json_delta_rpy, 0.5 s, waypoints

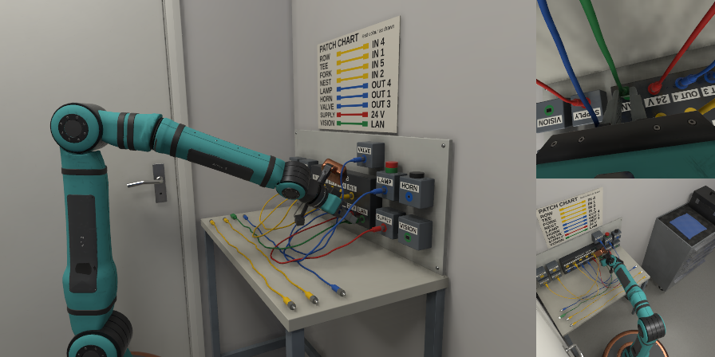R 744 -235 93, 81 -7 -59, 9 100 0, 15. Camera 63 -1054 406, 45 88 -18, 89 -46 -3

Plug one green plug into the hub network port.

{"arm": {"position": {"x": 20.4, "y": -1.7, "z": -0.5}, "grip": 0.00}}
